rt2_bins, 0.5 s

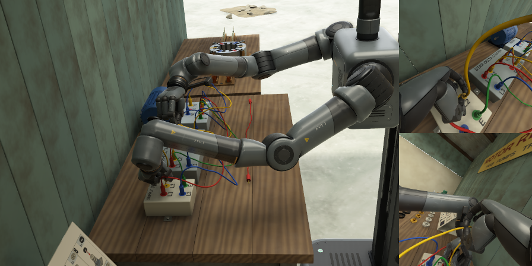R 624 250 244, 0 60 -80, 25 78 58, 0, tips 17 40 107, 24 49 108, 6 45 63, -14 43 56. L 656 270 88, -47 -44 -76, -86 44 28, 0, tips 8 -37 105, 24 -52 109, 6 -45 63, -14 -43 56. Base. Camera 361 1353 814, 15 -87 -47, -99 -12 -10

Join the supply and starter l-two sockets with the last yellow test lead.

0 128 128 128 128 128 128 255 128 128 128 128 128 128 128 128 128 128 128 128 127 129 127 130 130 128 255 128 128 128 128 128 128 128 128 128 128 128 128 128 128 128
